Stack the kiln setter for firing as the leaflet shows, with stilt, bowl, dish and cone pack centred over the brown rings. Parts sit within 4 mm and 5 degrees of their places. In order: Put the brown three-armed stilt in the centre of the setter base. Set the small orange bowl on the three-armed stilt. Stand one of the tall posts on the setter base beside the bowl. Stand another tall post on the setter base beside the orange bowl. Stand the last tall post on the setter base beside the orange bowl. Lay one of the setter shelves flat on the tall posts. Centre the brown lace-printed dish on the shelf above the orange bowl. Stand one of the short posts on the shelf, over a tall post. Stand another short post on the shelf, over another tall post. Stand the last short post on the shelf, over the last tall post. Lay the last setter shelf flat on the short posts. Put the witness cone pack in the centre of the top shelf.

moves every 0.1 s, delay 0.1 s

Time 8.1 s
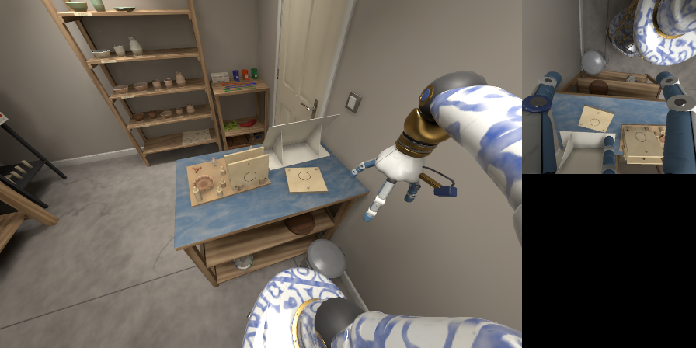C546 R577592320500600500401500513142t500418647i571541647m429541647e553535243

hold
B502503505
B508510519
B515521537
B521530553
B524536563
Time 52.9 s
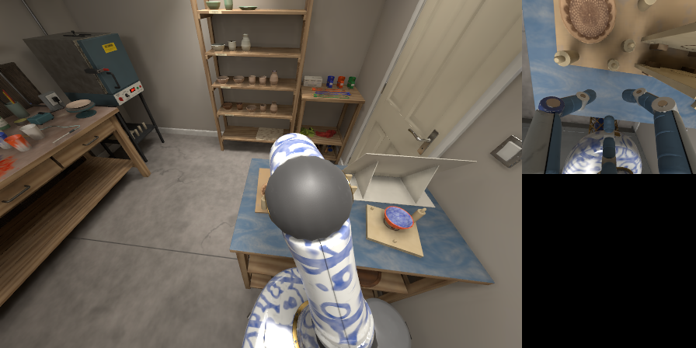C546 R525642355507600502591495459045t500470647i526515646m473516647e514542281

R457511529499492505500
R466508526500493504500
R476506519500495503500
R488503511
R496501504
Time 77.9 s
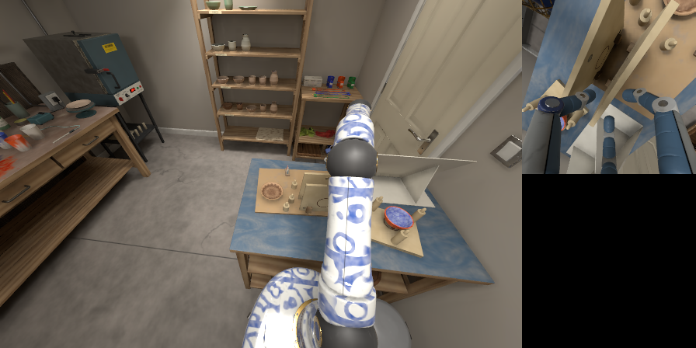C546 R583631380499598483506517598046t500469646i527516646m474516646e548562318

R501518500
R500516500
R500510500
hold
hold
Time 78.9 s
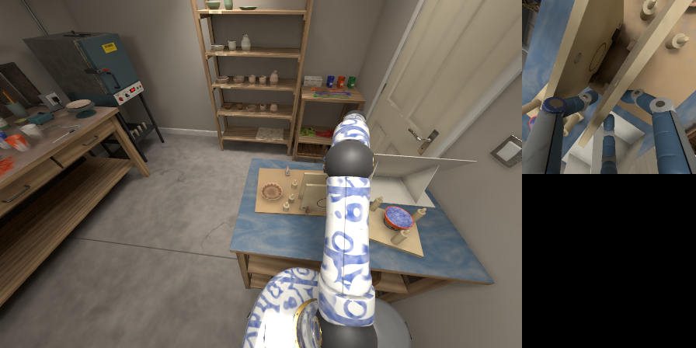C546 R583640380499599483506517598037t500474646i523514646m477513646e548564319

Rt500505500i496498500m504498500
Rt500505500i496498500m504498500
Rt500505500i496497500m504498500
Rt500505500i496497500m504497500
Rt500505500i496497500m504497500
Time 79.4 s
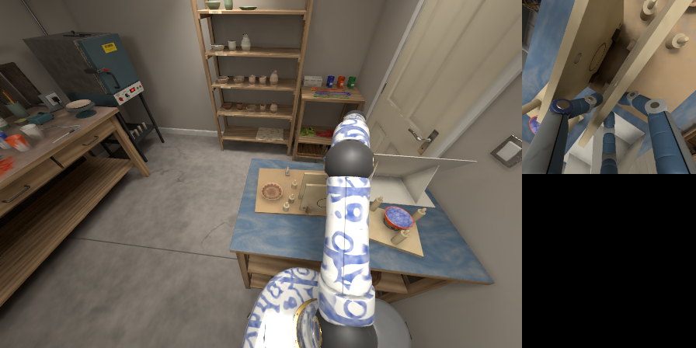C546 R583640380499599483506517598023t500482646i518510646m483510647e548563319

Rt500505500i496498500m504497500
Rt500499500i496498500m504498500
Rt500499500i495497500m505497500
Ri495497500m505497500
Ri495497500m505497500
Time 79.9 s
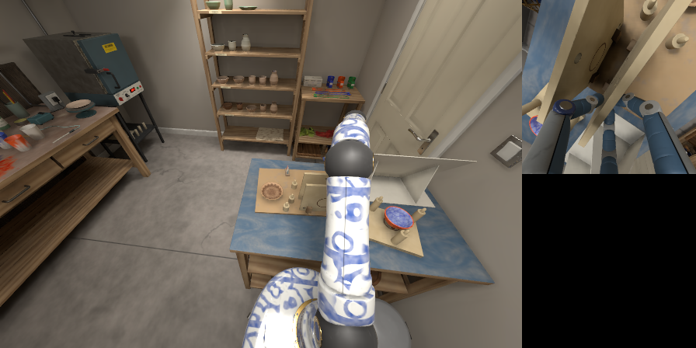C546 R583640380499599483506517598015t500483647i512508647m488507647e548563319

Ri495496499m506496499
Ri494496499m506496499
Ri494496499m506496499
Rt500508497i492495495m508495495
Rt500521489i479487483m522487482
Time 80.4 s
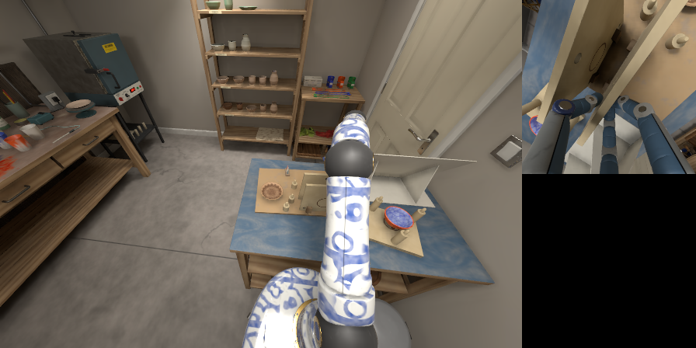C546 R583640380499599483506517598008t500481648i507505648m493505648e548563319

Rt500531481i468481469m533480468
Rt500533478i466479464m534479463
Rm534478464
Rm534478464
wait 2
R500486499
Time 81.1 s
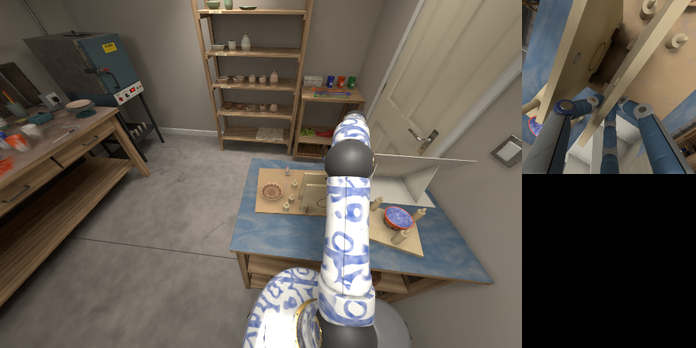C546 R583640380499599483506517598004t500484647i505505646m495505646e548563319

R500473499
R501463499
R500459499
R500462499499500501500
R500469499
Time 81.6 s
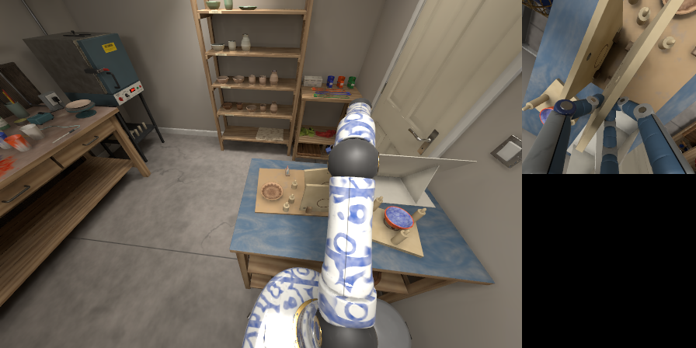C546 R583627380499599484506516598003t500484647i504505645m495504646e548561317

R500482499i468479466
hold
hold
hold
R496484504503501500500
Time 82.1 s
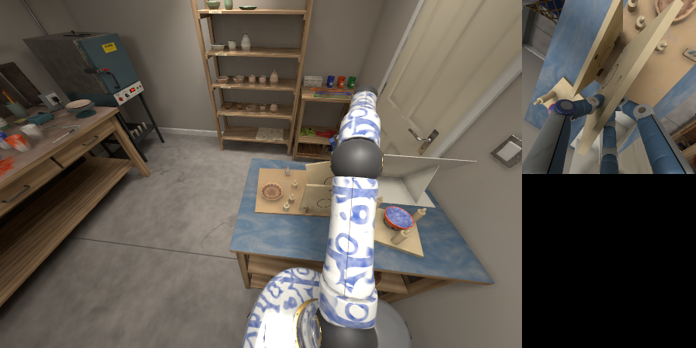C546 R583619380499599483506517598003t500485646i504505645m495504646e550561317

R491469510507501499500
R488456514512502499500
R487450515514502498500
R489447515516503498500
R491447514518504497500
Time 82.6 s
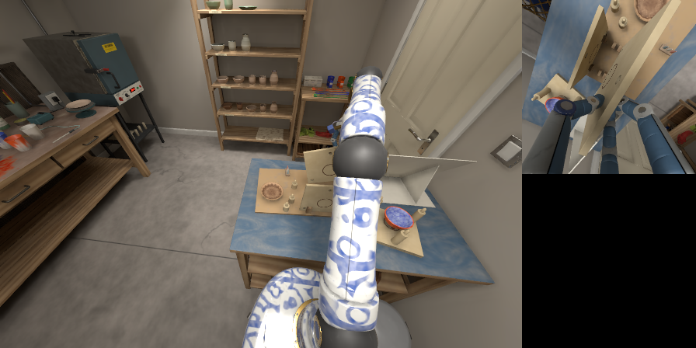C546 R579604386501600498509502600003t500485646i504505645m495504646e548557313

R495450510519504497500
R499454507519504497500
R503458504519504496500
R506463501518505496500
R508467497518505496500e489480466
